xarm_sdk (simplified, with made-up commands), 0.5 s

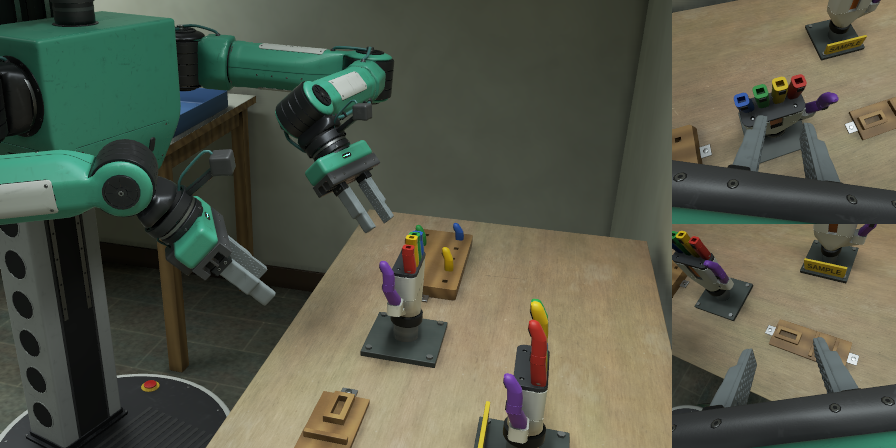R 663 -281 1007, 50 49 -71, 70 -71 0, 58. L 674 10 990, 69 -8 -72, -20 -98 -8, 34. Base. Camera 1161 -931 1431, -47 79 -39, 86 51 1
right.set_servo_cartesian([662.5, -280.7, 1006.8, -179.8, -44.9, 44.2])
right.set_gripper_position(450)
left.set_servo_cartesian([673.6, 10.2, 989.7, -173.6, -43.5, -16.1])
left.set_gripper_position(264)
base.move(0.0, 0.0, 0.0)

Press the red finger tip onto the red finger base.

right.set_servo_cartesian([662.4, -280.9, 1006.7, -179.8, -44.8, 44.3])
left.set_servo_cartesian([646.0, 94.5, 952.1, -160.8, -42.3, -54.7])
base.move(0.0, -0.2, 0.0)
